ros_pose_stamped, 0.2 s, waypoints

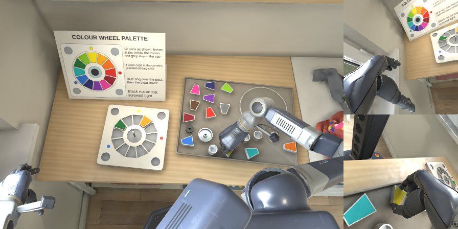R 312 -282 786, 0 0 -100, -33 95 0, 24, tips 15 19 124, 15 74 125, 6 43 69, -10 40 61, -21 40 55. L 316 353 1052, 0 0 -100, -100 0 0, 96, tips 15 12 123, 21 -106 124, 4 -106 125, -13 -107 122, -28 -104 102. Base. Camera 70 39 1847, 39 -13 -91, -33 -95 0
right_pose: {position: {x: 0.3117, y: -0.2819, z: 0.7864}, orientation: {x: 0.165, y: -0.986, z: -0.001, w: 0.000}}
right_gripper: {position: 0.0244}
right_thumb: {thumb_x: 0.0152, thumb_y: 0.0190, thumb_z: 0.1243}
right_index: {index_x: 0.0154, index_y: 0.0736, index_z: 0.1253}
right_middle: {middle_x: 0.0065, middle_y: 0.0433, middle_z: 0.0690}
right_ring: {ring_x: -0.0098, ring_y: 0.0403, ring_z: 0.0612}
right_little: {little_x: -0.0209, little_y: 0.0404, little_z: 0.0550}
left_pose: {position: {x: 0.3162, y: 0.3529, z: 1.0520}, orientation: {x: 0.707, y: -0.707, z: 0.000, w: 0.001}}
left_gripper: {position: 0.0960}
left_thumb: {thumb_x: 0.0150, thumb_y: 0.0120, thumb_z: 0.1231}
left_index: {index_x: 0.0211, index_y: -0.1057, index_z: 0.1242}
left_middle: {middle_x: 0.0040, middle_y: -0.1062, middle_z: 0.1253}
left_ring: {ring_x: -0.0126, ring_y: -0.1069, ring_z: 0.1215}
left_little: {little_x: -0.0282, little_y: -0.1044, little_z: 0.1022}
base: {forward: 0.0000, left: 0.0000, turn_left: 0.000}

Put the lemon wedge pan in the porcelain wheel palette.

right_gripper: {position: 0.0099}
right_thumb: {thumb_x: 0.0161, thumb_y: 0.0344, thumb_z: 0.1213}
right_index: {index_x: 0.0169, index_y: 0.0589, index_z: 0.1224}
right_middle: {middle_x: 0.0065, middle_y: 0.0432, middle_z: 0.0671}
right_ring: {ring_x: -0.0098, ring_y: 0.0403, ring_z: 0.0592}
right_little: {little_x: -0.0209, little_y: 0.0403, little_z: 0.0533}
left_pose: {position: {x: 0.3161, y: 0.3530, z: 1.0519}, orientation: {x: 0.707, y: -0.707, z: 0.000, w: 0.001}}
